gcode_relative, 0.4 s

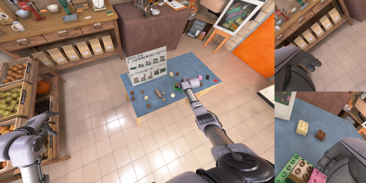R 504 -634 46, 1 1 -100, 79 -61 0, 25, tips 15 25 124, 22 65 125, 5 65 125, -12 43 56, -28 40 51. L 471 364 307, 0 0 -100, -100 0 0, 96, tips 15 12 123, 26 -105 124, 5 -106 125, -16 -106 122, -40 -102 103. Base. Head -23 62. Camera 219 -25 843, 43 -18 -88, -39 -92 0

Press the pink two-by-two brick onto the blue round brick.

T1 G91 G1 X-1.2 Y0.2 Z-2.2 A0.0 B0.0 C0.0 S10.9
T1 M100 (index) 0.9 0.1 0.1
T1 M100 (middle) 0.0 1.4 1.2
